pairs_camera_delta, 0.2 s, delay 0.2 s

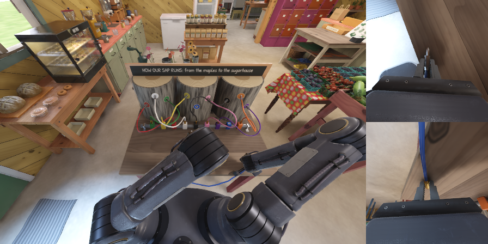R 415 274 757, 43 36 83, -51 -66 55, 12. L -88 294 741, -51 34 79, 43 -69 58, 14. Base. Head 0 50. Camera 772, 0 -64 -77

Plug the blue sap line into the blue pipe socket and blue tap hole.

R: position x=-1 y=-41 z=-32 rotation rx=+2.2 ry=-0.6 rz=+5.2 grip=-12 | L: position x=+4 y=-42 z=-29 rotation rx=-0.4 ry=+1.8 rz=+1.6 grip=-14 | base forward=+0 left=+0 turn_left=+0.0
